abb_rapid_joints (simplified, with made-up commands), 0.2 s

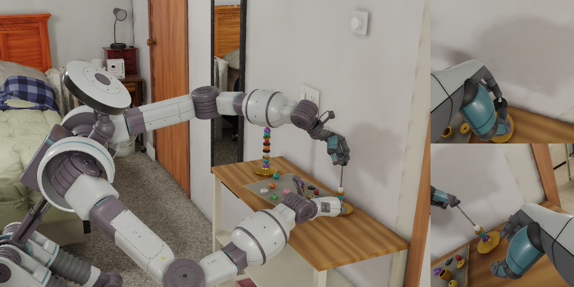R joints 87 38 -41 89 68 -43 61, 941 -106 900, 14 85 -50, 99 -16 -1, 59, tips 22 19 153, 30 98 155, 6 98 154. L joints 137 17 -95 63 65 -72 112, 1045 9 1016, 31 -41 -86, -65 -75 13, 14, tips 24 -33 133, 26 -80 135, 9 -55 85. Torso joints 288. Base. Camera 370 -1829 1787, 10 93 -34, 99 -10 0
T_ROB_R: MoveAbsJ [87.1,38.1,-41.4,88.7,68.2,-43.2,60.8], v10, fine, tool0;
T_ROB_R: g_MoveTo 58.7;
T_ROB_R: Set_thumb [21.6,18.6,153.2];
T_ROB_R: Set_index [29.7,97.6,154.8];
T_ROB_R: Set_middle [5.9,97.9,154.3];
T_ROB_L: MoveAbsJ [136.7,17.1,-95.1,63.4,65.3,-71.8,111.9], v10, fine, tool0;
T_ROB_L: g_MoveTo 13.8;
T_ROB_L: Set_thumb [24.2,-33.3,133.1];
T_ROB_L: Set_index [25.9,-80.5,135.1];
T_ROB_L: Set_middle [8.5,-54.6,84.8];
Set_torso [288.1];
Set_base [0.0,0.0,0.0];

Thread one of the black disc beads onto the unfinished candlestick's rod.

T_ROB_R: MoveAbsJ [87.1,38.1,-41.4,88.8,68.2,-43.2,60.8], v10, fine, tool0;
T_ROB_R: Set_thumb [21.7,18.5,153.2];
T_ROB_R: Set_index [29.7,97.4,154.8];
T_ROB_R: Set_middle [5.9,98.4,154.5];
T_ROB_L: MoveAbsJ [134.7,17.6,-96.2,64.9,63.5,-70.0,114.0], v200, fine, tool0;
T_ROB_L: g_MoveTo 11.5;
T_ROB_L: Set_thumb [24.0,-34.3,132.4];
T_ROB_L: Set_index [26.0,-77.7,133.8];
T_ROB_L: Set_middle [8.5,-54.5,84.6];
Set_base [0.1,-0.1,0.0];
